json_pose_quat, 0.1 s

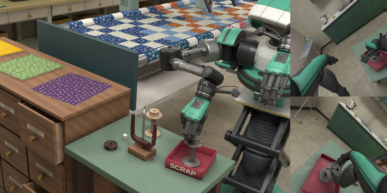R 612 -91 113, 0 -1 -100, 100 -6 0, 31, tips 14 23 124, 24 69 125, 6 69 125, -10 43 56, -22 41 51. L 525 102 308, 0 0 -100, -100 0 0, 96, tips 15 12 123, 21 -106 124, 4 -106 125, -13 -107 122, -28 -104 102. Base. Camera 1645 346 780, -76 -48 -43, -55 83 6
{"right": {"position": [0.612, -0.091, 0.113], "rotation": [0.003, 0.728, 0.685, -0.001], "gripper": 0.031, "thumb": [0.014, 0.023, 0.124], "index": [0.024, 0.069, 0.125], "middle": [0.006, 0.069, 0.125], "ring": [-0.010, 0.043, 0.056], "little": [-0.022, 0.041, 0.051]}, "left": {"position": [0.525, 0.102, 0.308], "rotation": [0.000, 0.707, -0.707, 0.000], "gripper": 0.096, "thumb": [0.015, 0.012, 0.123], "index": [0.021, -0.106, 0.124], "middle": [0.004, -0.106, 0.125], "ring": [-0.013, -0.107, 0.122], "little": [-0.028, -0.104, 0.102]}, "base": [0.000, 0.000, 0.000]}

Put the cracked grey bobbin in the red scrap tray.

{"right": {"rotation": [0.002, 0.728, 0.685, -0.002], "gripper": 0.016, "thumb": [0.014, 0.031, 0.122], "index": [0.023, 0.064, 0.124], "middle": [0.007, 0.065, 0.124], "ring": [-0.010, 0.042, 0.056], "little": [-0.021, 0.041, 0.051]}}
